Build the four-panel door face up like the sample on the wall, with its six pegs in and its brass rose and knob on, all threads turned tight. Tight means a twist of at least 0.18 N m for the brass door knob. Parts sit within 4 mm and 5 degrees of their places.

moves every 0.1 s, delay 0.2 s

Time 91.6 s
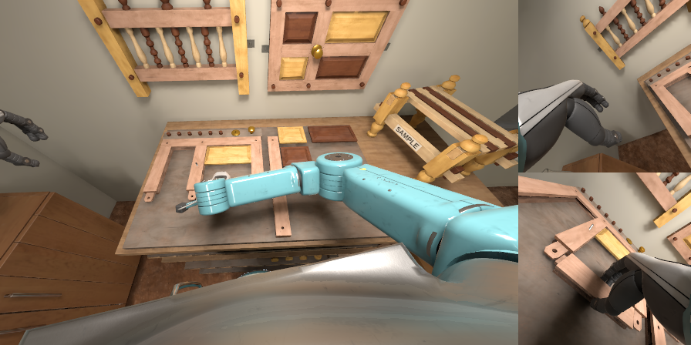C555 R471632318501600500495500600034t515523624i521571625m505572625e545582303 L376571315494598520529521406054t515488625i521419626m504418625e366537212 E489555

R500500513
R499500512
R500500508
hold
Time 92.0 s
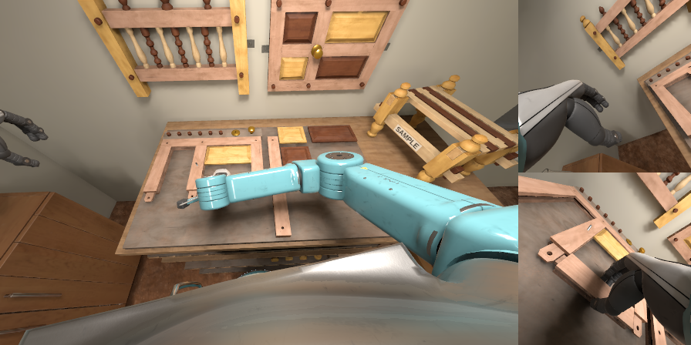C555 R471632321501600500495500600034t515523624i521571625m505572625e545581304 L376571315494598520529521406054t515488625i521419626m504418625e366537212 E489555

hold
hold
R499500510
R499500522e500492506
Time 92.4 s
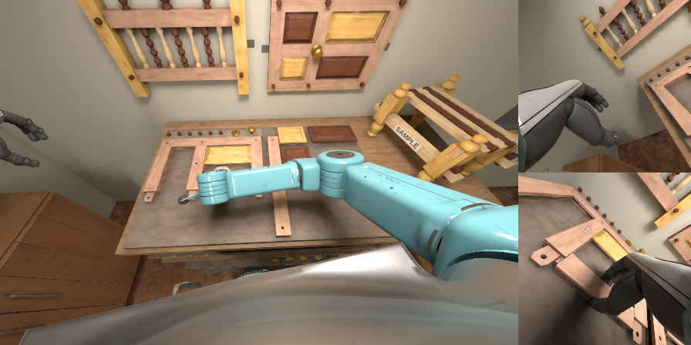C555 R471632323501600500495500600034t515523624i521571625m505572625e545580304 L376571315494598520529521406054t515488625i521419626m504418625e366537212 E489555

R499500533
R498500538
R498500534
R499500526
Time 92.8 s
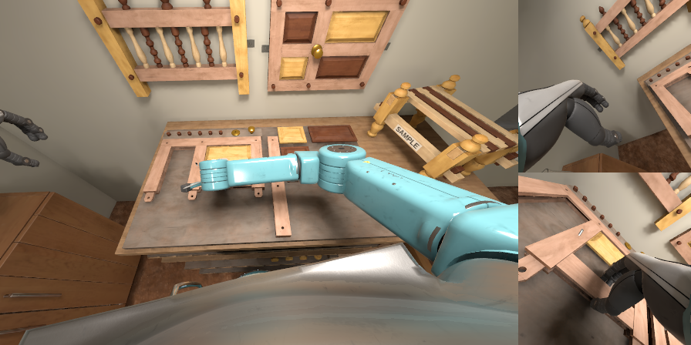C555 R471632333501600500495500600034t515523624i521571625m505572625e545578306 L376571315494598520529521406054t515488625i521419626m504418625e366537212 E489555

R499500514
R500500505
Rt502531489i500479494m499489497
R500500500500500500500
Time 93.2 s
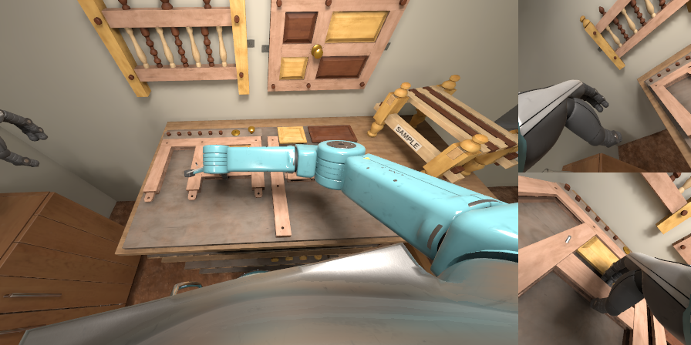C555 R470632342501600500495500600034t515523624i521571625m505572625e544576307 L376571315494598520529521406054t515488625i521419626m504418625e366537212 E489555

Rt501524493i500484496m500492498
R500500499t501508498i500495499m501497499
Rt501500500i499500500m501500500
R500500499t501499500i499501500m501501500
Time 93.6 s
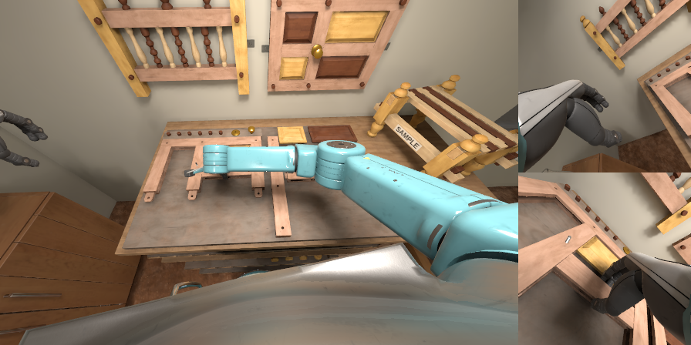C555 R470632342501600500495500600035t514522624i521571625m504572625e544576307 L376571315494598520529521406054t515488625i521419626m504418625e366537212 E489555

R500500498t500499500i499502500m500502500
R500500499t500499500i500503500m500503500
Rt500494500i500506500m500506500
R500499500504500500500t500491500i500509500m500508500
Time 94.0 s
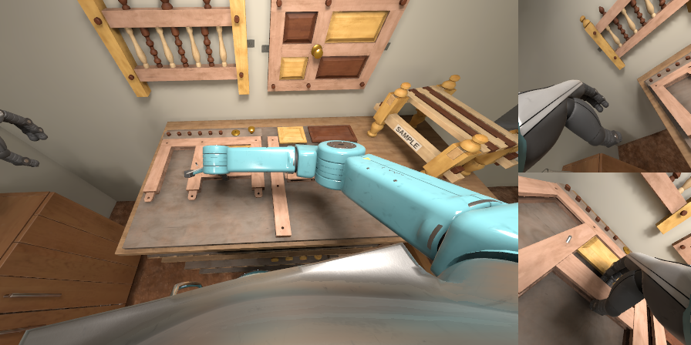C555 R470632342501600500495500600039t515520624i520574625m505574625e544576307 L376571315494598520529521406054t515488625i521419626m504418625e366537212 E489555

R500499499510500501500t500493500i500506500m500505500
R501498497517500501500e503504498
R501497497522500501500
R501497501521500501500
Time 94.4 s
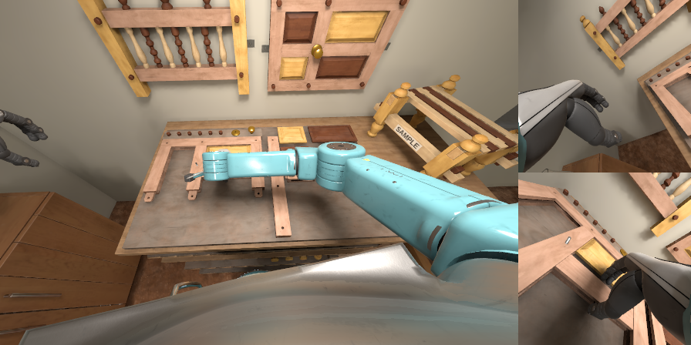C555 R470632342500599510495490599054t515512624i521581625m504581625e544576306 L376571315494598520529521406054t515488625i521419626m504418625e366537212 E489555

R500498507516500501500
R499499515509500501500t500501500
R499500518e497495503
R500500516
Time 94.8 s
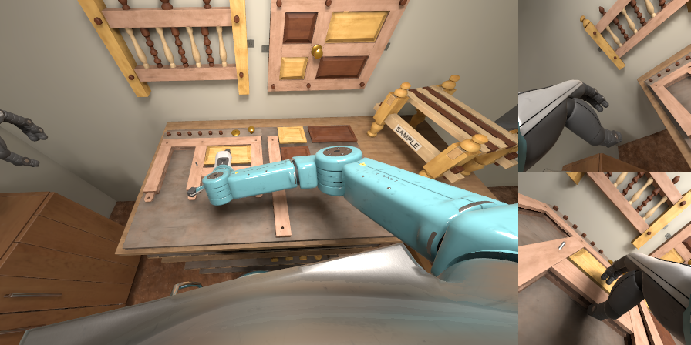C555 R470630345499593536496464593055t515511624i521581625m504581625e544579305 L376571315494598520529521406054t515488625i521419626m504418625e366537212 E489555

R500500512
R500500506t501501500
hold
hold
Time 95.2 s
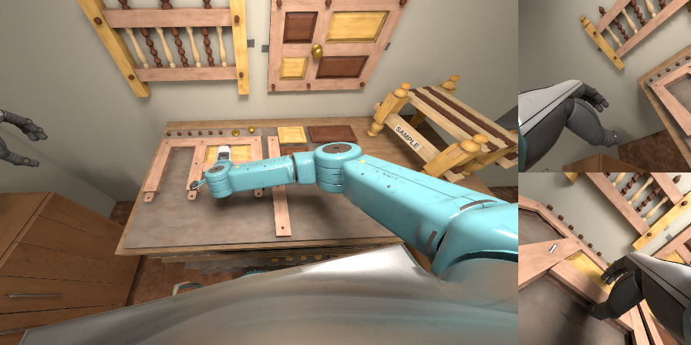C555 R470630351498593537496463593054t515512624i521581625m504581625e543577306 L376571315494598520529521406054t515488625i521419626m504418625e366537212 E489555

R500499498t500498500i501503500m500503500
R500497497t500492500i501508500m500509500
R501489497t500486500i500513500m500514500
R503479500t500483500i500516500m500517500
R512469505499501500500t500482499i500517499m500518500
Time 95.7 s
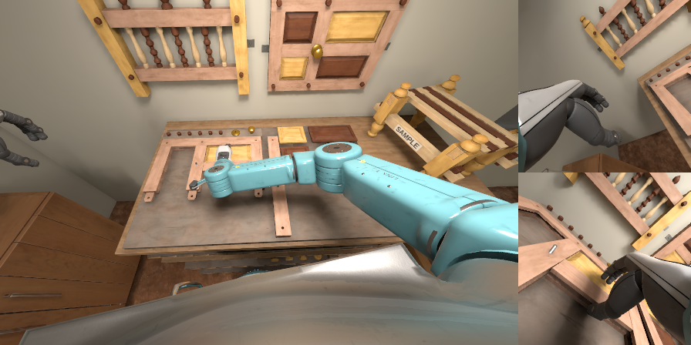C555 R470630350498593537496463593059t515510624i521584625m504584625e543577306 L376571315494598520529521406054t515488625i521419626m504418625e366537212 E489555

R524465511498500500500t500483495i500517495m500518496e527481515
R539473518497500500500t500486494i500514493m500515494e541480515
R551484523497500500500t500489495i500510495e550484510
R557493525496500499500t500494497e554488504
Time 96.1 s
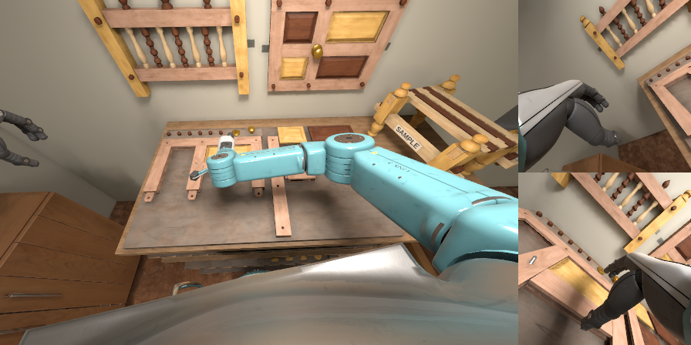C555 R475618352498593536496464593096t515489623i521605624m504606625e550572310 L376571315494598520529521406054t515488625i521419626m504418625e366537212 E489555

R558497526496500499500i500502499e553488499
R558500525496500500500m500501500e551488495
R558500526496500500500e548487491
R559500526496500500500e544486489
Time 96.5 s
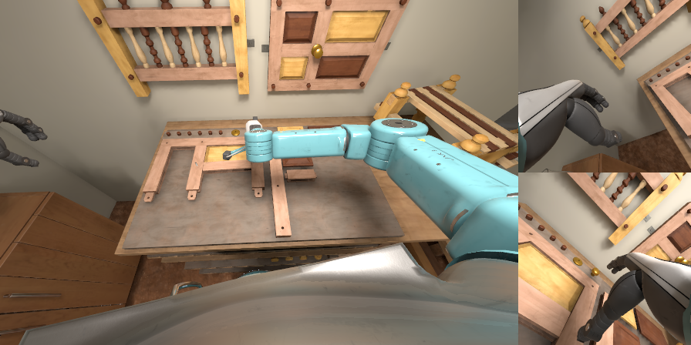C555 R498614362499595531496469595096t515479618i521615619m504615620e572566312 L376571315494598520529521406054t515488625i521419626m504418625e366537212 E489555

R559499526496501500500e540486488
R559500525496501500500e536487487
R558500526496500500500e532487486
R558500526496500500500e526487487
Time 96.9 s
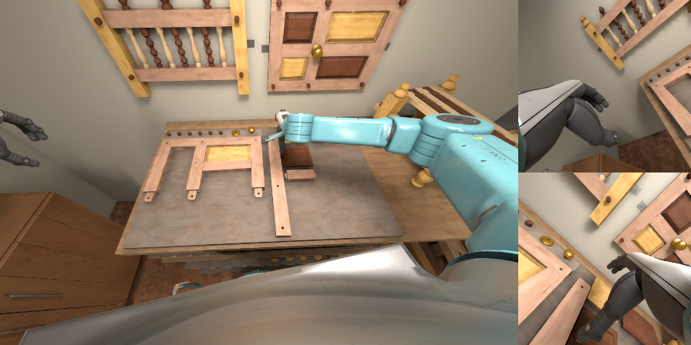C555 R523614373499597525496475597096t515479618i521615619m504616620e592560308 L376571315494598520529521406054t515488625i521419626m504418625e366537212 E489555

R558500526496500499500e522488488
R559500526496500499500e517489490
R558500526497500500500e513490493
R556502525497500500500e507492496
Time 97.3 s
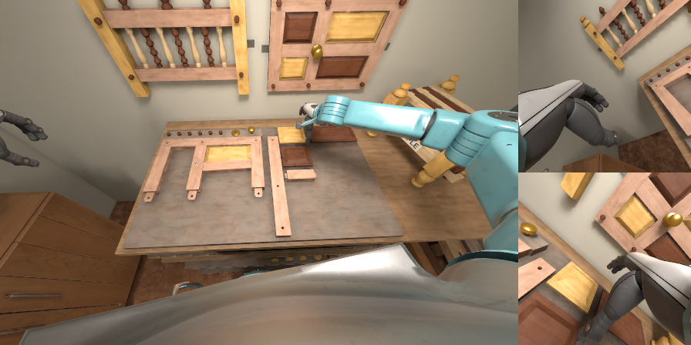C555 R548614384499598519496481598096t515479618i521615619m504616620e603555303 L376571315494598520529521407054t515488625i521419626m504418625e366537212 E489555

R553508523497500500500e501497500
R545517520497500500500
R535527515
R520528508499500499500
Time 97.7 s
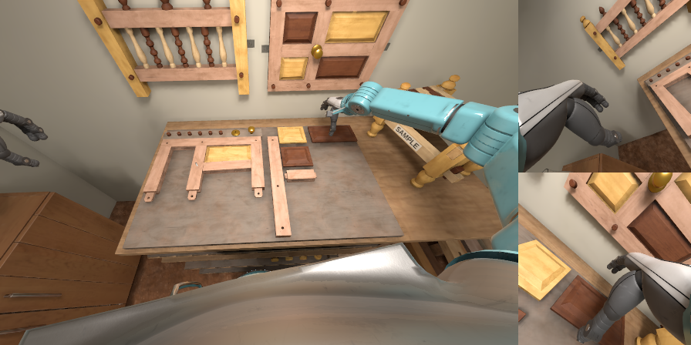C555 R572615394499599514496486599096t515479618i521615619m504616620e607552301 L376571315494598520529521407054t515488625i521419626m504418625e366537212 E489555

R509523503
R502513501
hold
hold
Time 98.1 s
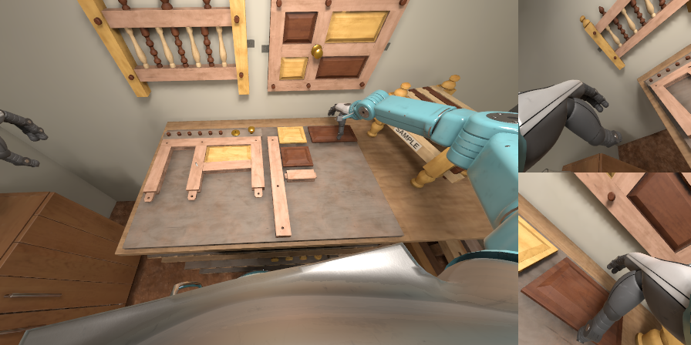C555 R582626398499599512495488599096t515479618i521615619m504616620e603556303 L376571315494598520529521406054t515488625i521419626m504418625e366537212 E489555

hold
R500509500500501500500
R501517500
R501521500
